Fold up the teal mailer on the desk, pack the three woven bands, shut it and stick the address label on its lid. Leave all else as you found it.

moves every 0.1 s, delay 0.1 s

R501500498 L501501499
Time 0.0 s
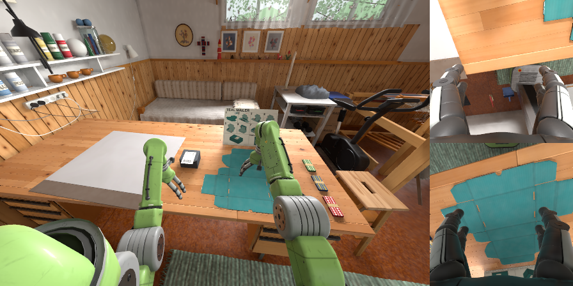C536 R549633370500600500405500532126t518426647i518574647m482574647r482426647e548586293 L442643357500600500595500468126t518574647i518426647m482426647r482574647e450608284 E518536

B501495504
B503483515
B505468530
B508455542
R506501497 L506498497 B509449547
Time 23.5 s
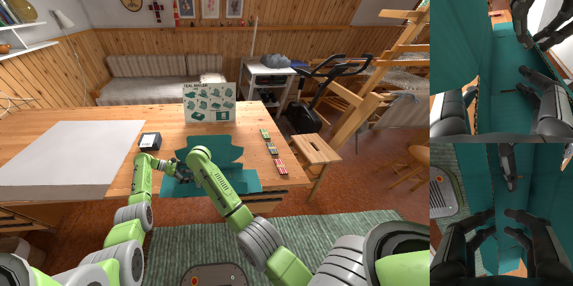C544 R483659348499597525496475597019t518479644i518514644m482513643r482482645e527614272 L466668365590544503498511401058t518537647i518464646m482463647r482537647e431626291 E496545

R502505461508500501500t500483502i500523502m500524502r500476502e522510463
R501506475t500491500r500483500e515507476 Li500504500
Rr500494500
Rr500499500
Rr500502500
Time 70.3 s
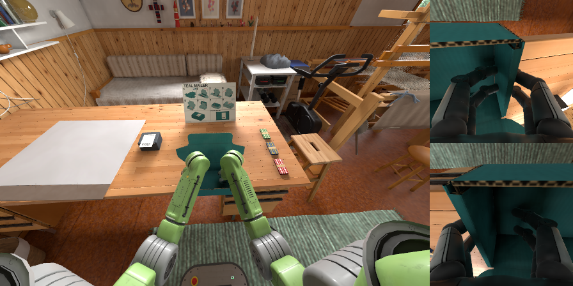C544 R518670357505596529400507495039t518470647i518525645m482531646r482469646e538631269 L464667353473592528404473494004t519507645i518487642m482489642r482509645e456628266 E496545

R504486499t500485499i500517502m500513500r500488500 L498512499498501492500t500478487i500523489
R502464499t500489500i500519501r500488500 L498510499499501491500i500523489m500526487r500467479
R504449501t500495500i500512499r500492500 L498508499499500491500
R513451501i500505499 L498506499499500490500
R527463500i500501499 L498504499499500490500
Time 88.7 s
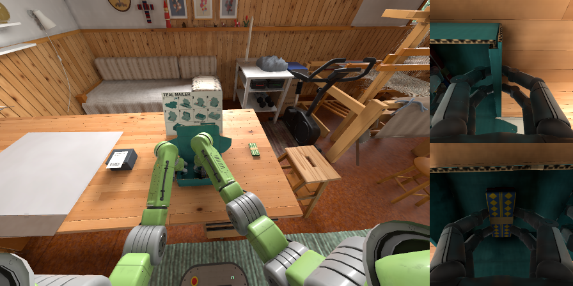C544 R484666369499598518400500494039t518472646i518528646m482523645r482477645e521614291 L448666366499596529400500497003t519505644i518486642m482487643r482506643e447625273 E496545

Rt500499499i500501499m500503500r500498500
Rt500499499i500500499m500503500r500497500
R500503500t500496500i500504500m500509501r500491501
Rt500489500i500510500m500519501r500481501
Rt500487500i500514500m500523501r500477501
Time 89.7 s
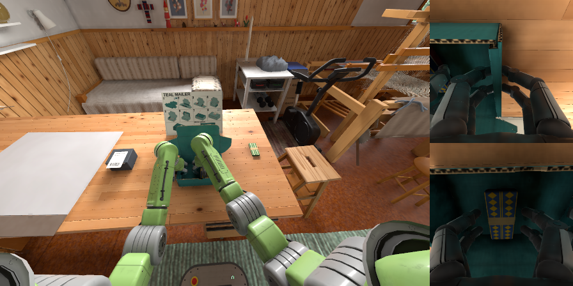C544 R484667369499599517400500494070t518457647i518543646m482544646r482456646e521614291 L448666366499596529400500497003t519505644i518486642m482487643r482506643e447625273 E496545

R502458500t500499499i500501500m500501500r500499500
R515455502t500498500e505483503
R532465503e513490502
R550480504
R563492504
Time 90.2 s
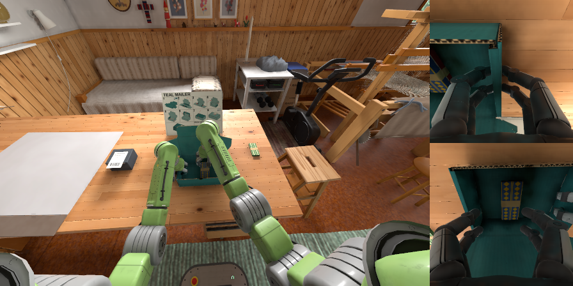C544 R493649369499598518400500494072t518456647i518544646m482544646r482456646e523609291 L448667366499596529400500497003t519505644i518486642m482487643r482506643e447625273 E496545

R569499504
R570501506
R567502510
R562504517
R556508530
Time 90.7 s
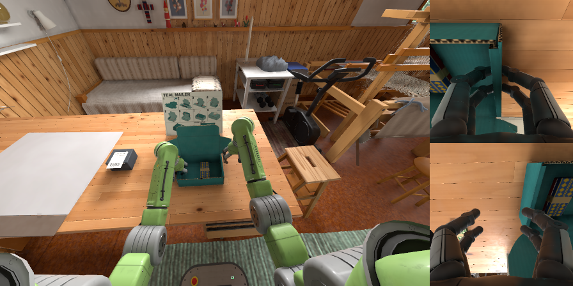C544 R528648373498599517400499494072t518456647i518544646m482544646r482456646e538611289 L448667366499596529400500497003t519505644i518486642m482487643r482506643e447625273 E496545

R549511543501500499500
R546512549
R545512550502499499500
R545511549
R542510546
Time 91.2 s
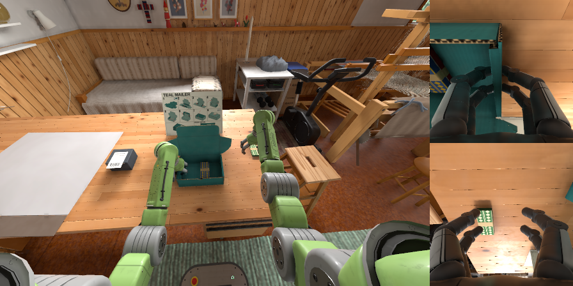C544 R554653395498599517400499493072t518456647i518544646m482544646r482456646e548606307 L448667366499596529400500497003t519505644i518486642m482487643r482506643e447625273 E496545

R527506530503500499500
R510502513
hold
R497501500
hold
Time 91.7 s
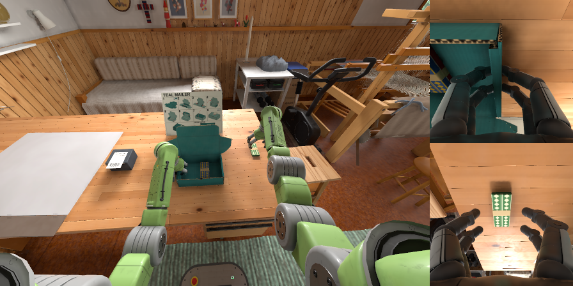C544 R564655405499598519400500493072t518456647i518544646m482544646r482456646e554598317 L448667366499596529400500497003t519505644i518486642m482487643r482506643e447625273 E496545

hold
R498515505t500502500i500497500m500497500r500503500
R497528510t500507500i500489500m500489500r500511500
R497531509t500503500i500496500m500496500r500504500
R498525507t500499500i500502500m500501500r500498500
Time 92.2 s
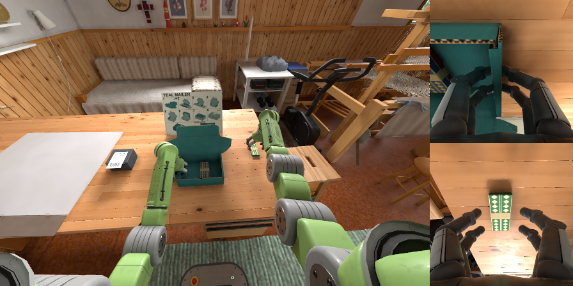C544 R563663408499598519400500493062t518460647i518538646m482539646r482462646e554598319 L448667366499596529400500497003t519505644i518486642m482487643r482506643e447625273 E496545

R498521503t500498500
R499517501
R499511500
hold
hold
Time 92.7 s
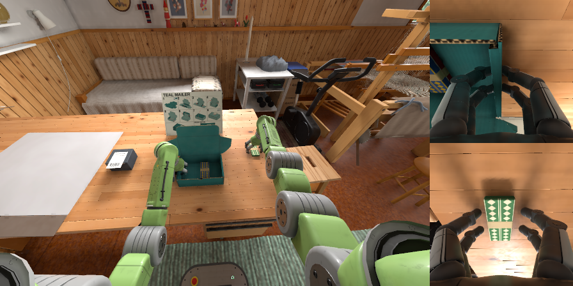C544 R563671409499598519400500493068t518458647i518542646m482541646r482458646e554597322 L448667366499596529400500497003t519505644i518486642m482487643r482506643e447625272 E496545

Rt500503500i500497500m500497500r500503500
Rt500508500i500491500m500491500r500509500
Rt500512500i500488500m500488500r500512500
Rt500512500i500488500m500488500r500512500
Rt500512500i500488500m500488500r500512500
Rt500501499i500499500m500497500r500504500
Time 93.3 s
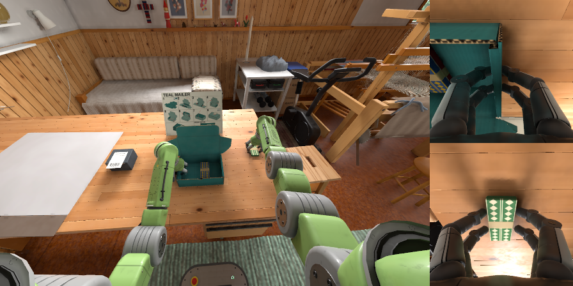C544 R563671409499598519400500493047t518469647i518532647m482531646r482468646e554597322 L448667366499596529400500497003t519505644i518486642m482487643r482506643e447625273 E496545

Rt500511497i500484496m500487497r500513497
Rt500521492i500469489m500473490r500527490
R500499500t500528489i500460483m500464484r500537484
R499485499t500528489i500461483m500470487r500532487
R499473499t500526490
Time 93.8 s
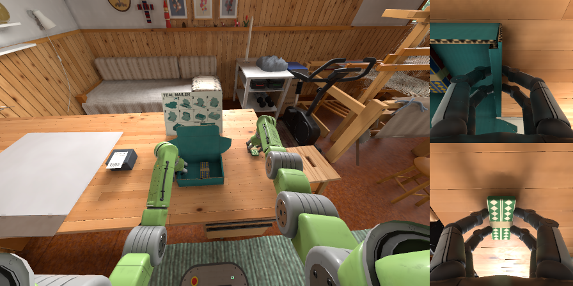C544 R563670409499598519400500493038t518473646i518527646m482523645r482476645e554597322 L448667366499596529400500497003t519505644i518486642m482487643r482506643e447625273 E496545

R499476500i500464484m500470486
hold
hold
hold
R500500500
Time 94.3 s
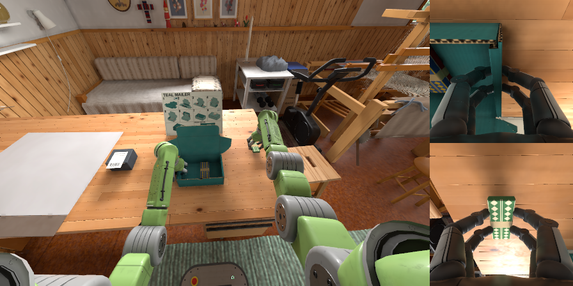C544 R563662409499598519400500493037t518474646i518527646m482523645r482476645e554596321 L448667366499596529400500497003t519505644i518486642m482487643r482506643e447625273 E496545

hold
R500499500
hold
hold
R499501499
hold
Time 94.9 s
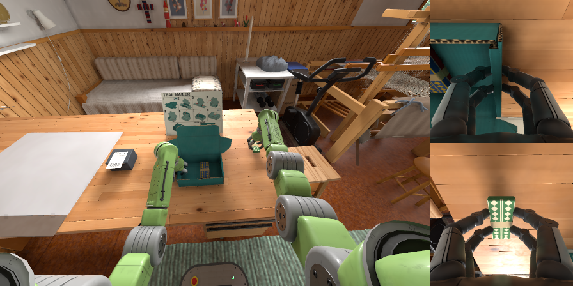C544 R563662409499598519400500493037t518474646i518527646m482523645r482476645e554596321 L448667366499596529400500497003t519505644i518486642m482487643r482506643e447625273 E496545

R497499497e499504497
R486490485e493520485
R474480469e487529472 Le500505501
R466474459e484526466 Le500506502
R463473455
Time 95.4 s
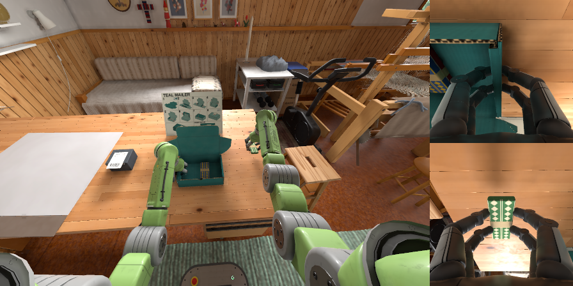C544 R556656401499598520400501493037t518474646i518527646m482523645r482477645e551604314 L448667366499596529400500497003t519505644i518486642m482487643r482506643e447626272 E496545

R461479453
R459488451
R458494450498501501500
R457495450
R452496459
